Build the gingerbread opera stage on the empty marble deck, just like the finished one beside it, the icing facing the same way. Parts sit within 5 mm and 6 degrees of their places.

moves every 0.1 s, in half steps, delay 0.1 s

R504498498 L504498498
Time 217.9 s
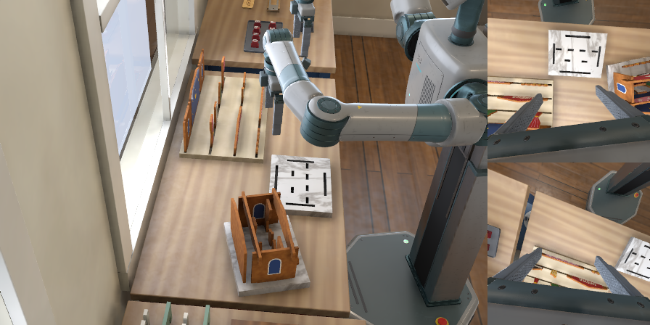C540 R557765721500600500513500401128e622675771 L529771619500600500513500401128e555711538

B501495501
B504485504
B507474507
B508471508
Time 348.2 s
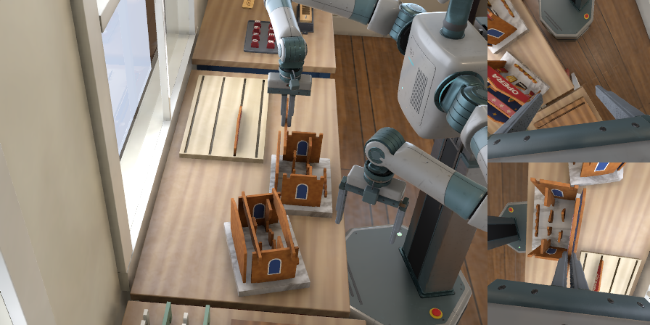C540 R541782624500600500400500508007e536701708 L583771505500600500589500454128e654718461

R514536436
R508534464
R506524486
R503512496
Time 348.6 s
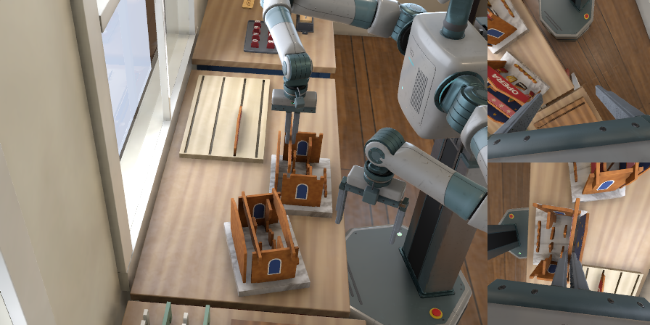C540 R544787611500600500400500508007e534704694 L583771505500600500589500454128e654718461

hold
hold
hold
hold
hold
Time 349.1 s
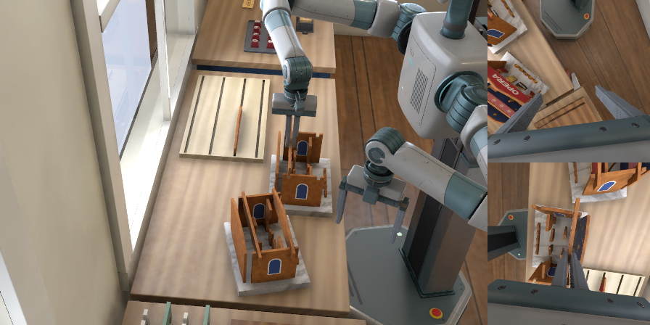C540 R544788610500600500400500508007e533706693 L583771505500600500589500454128e654718461

R501498506
hold
hold
hold
hold
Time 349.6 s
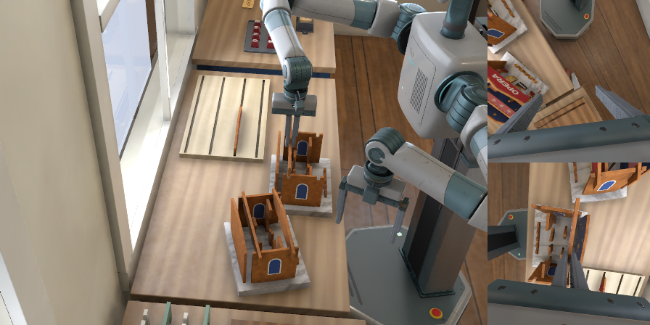C540 R544788610500600499400500508007e533706694 L583771505500600500589500454128e654718461

hold
R503502501
R503508501501500502500
R503512501
R504514503
R504514503
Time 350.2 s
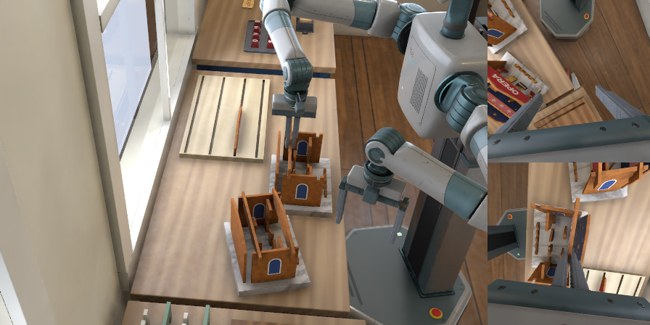C540 R544790610499600500400499508007e533706693 L583771505500600500589500454128e654718461

R502514504
R501514502
R501514502
R501514502
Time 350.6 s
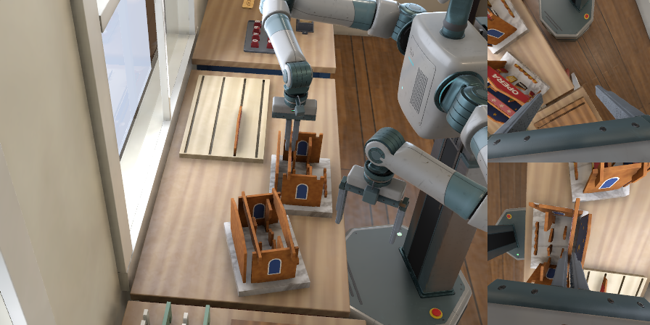C540 R544792610499600500400499508007e533708693 L583771505500600500589500454128e654718461

R501512502
R501512502
R501512502
R504514503e499506498
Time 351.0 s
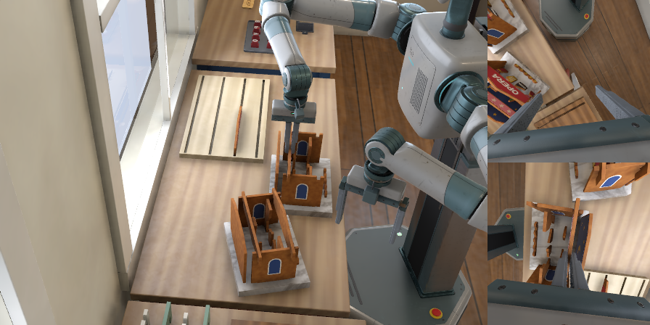C540 R544795610499600500400499508007e533710693 L583771505500600500589500454128e654718461

R504514503e499506498
R504514503e499506498
R501512502
R501514502
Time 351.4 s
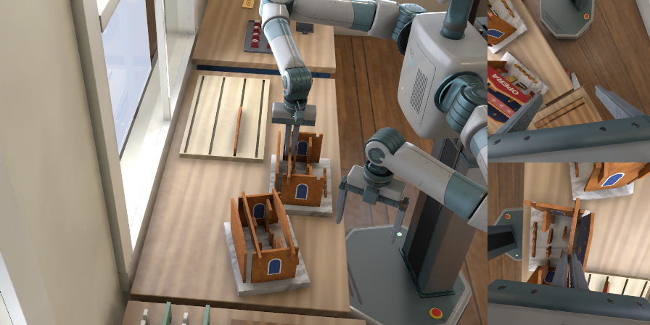C540 R544797610499600500400499508007e533710692 L583771505500600500589500454128e654719461

R501510502
hold
R502502504
hold
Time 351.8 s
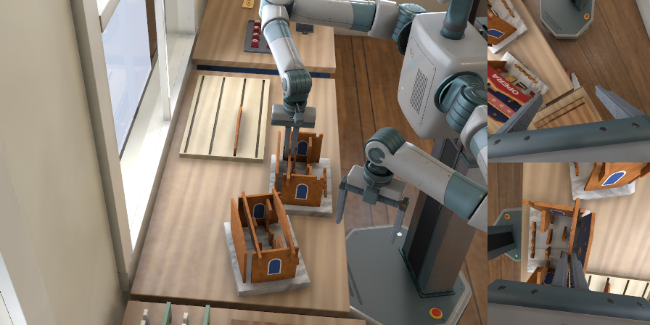C540 R544799610499600500400499508007e533712692 L583771505500600500589500454128e654719461

hold
R501498502
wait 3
R502498504500500500510
R504498503500500500509
hold
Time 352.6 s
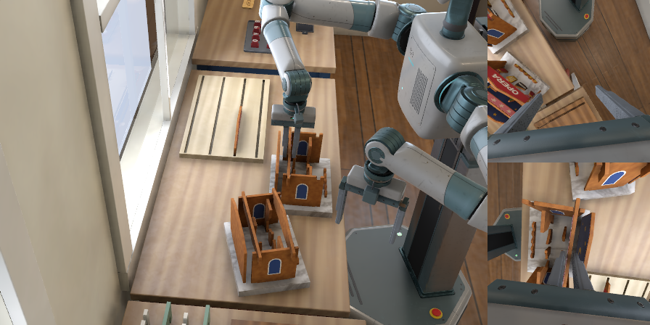C540 R544799610499600500400499508017e533712692 L583771505500600500589500454128e654719461

R503492501
R501482502
R501462502
R502442504
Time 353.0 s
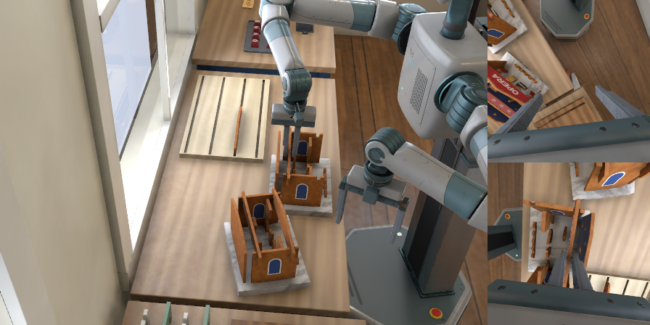C540 R544798610500600500400500508016e533711692 L583771505500600500589500454128e654719461

R502434504
R502438504
R499456507
R495476516500500500528
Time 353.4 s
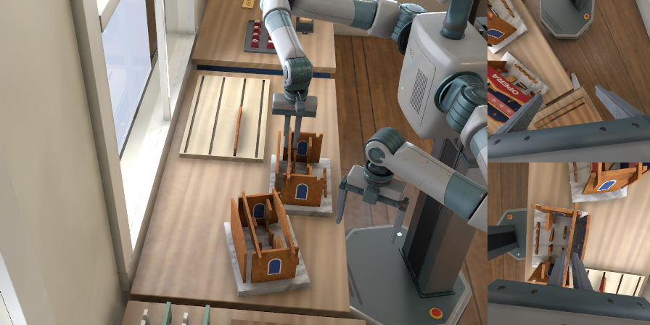C540 R544788610499600500400499508016e533706693 L583771505500600500589500454128e654719461

R484490533
R471496553
R456498579
R443498602e515504598
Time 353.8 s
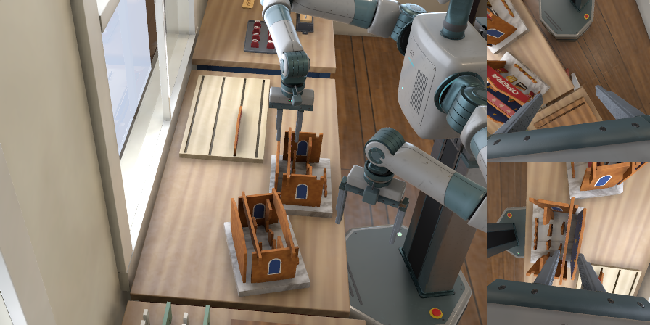C540 R541786615499600500400499508044e534704698 L583771505500600500589500454128e654719461

R433500618e522506611
R426498627e528504614
R425500629
R424502632
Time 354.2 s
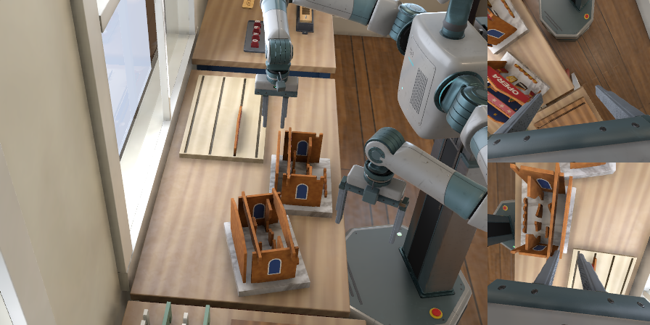C540 R530786634500600500400500508044e537705715 L583771505500600500589500454128e654719461

R424516632
R424536632
R426564631
R427588628e533550571
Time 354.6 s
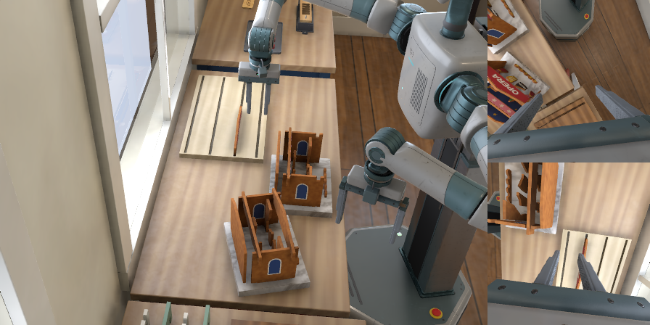C540 R517789655500600499400500508044e543708733 L583771505500600500589500454128e654719461

R434600616
R444598599
R458578576
R471556553
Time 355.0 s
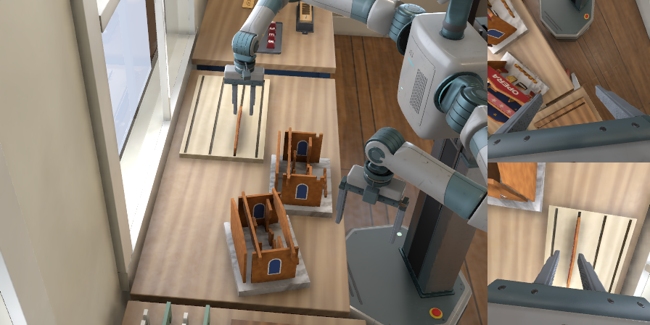C540 R507805673500600500400500508044e548717744 L583771505500600500589500454128e654719461

R484532531
hold
R498504505500500500500
R501498502
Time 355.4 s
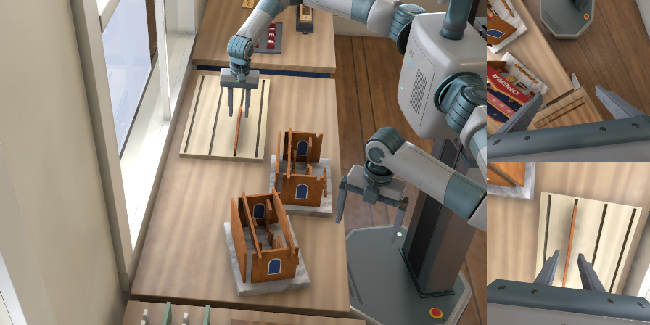C540 R504811678500600500400500508044e550721746 L583771505500600500589500454128e654719461

hold
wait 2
R501510502
R500524500
R500550500
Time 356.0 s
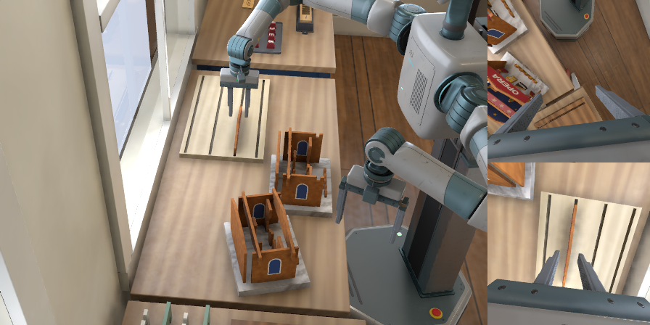C540 R504811678500600500400500508044e550721746 L583771505500600500589500454128e654719461

R500566500
R503568501
R503554501
R503532501
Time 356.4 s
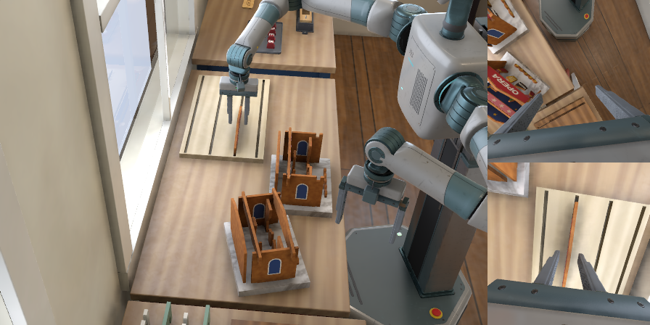C540 R503819678500600500400500508044e549726745 L583771505500600500589500454128e654719461

R503514501500500500460
R503504501500500500460
R503500501500500500460
R501500502500500500488
